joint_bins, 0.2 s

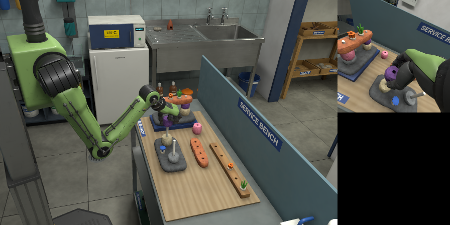R joints 13 -2 121 -95 19, 518 -129 1032, 6 23 -97, 97 -26 0, 41, tips 15 18 124, 24 74 125, 7 74 125, -10 43 56. Torso joints 821. Base. Camera -60 -1029 1767, 46 71 -54, 85 -52 4

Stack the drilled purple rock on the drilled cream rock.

122 128 122 141 128 69 128 128 128 128 128 128 128 128 128 128 128 128 128 128 128 128
